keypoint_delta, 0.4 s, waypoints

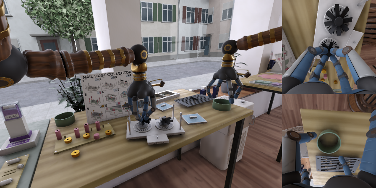R 493 295 785, 0 100 0, -97 0 26, 116, tips 0 -68 179, 146 0 157, 0 68 179, -143 0 160. L -12 299 573, 0 100 0, 91 0 -43, 17, tips 0 18 178, 19 0 179, 0 -18 178, -18 0 178. Base. Camera 378, -2 31 95, 100 6 0

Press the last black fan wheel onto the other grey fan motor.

R500500500504500499496500501t500500500i500500500m500500500r496500496 L500505500486501507514501494t500494497i489500494m501510495r510499495 B500500500
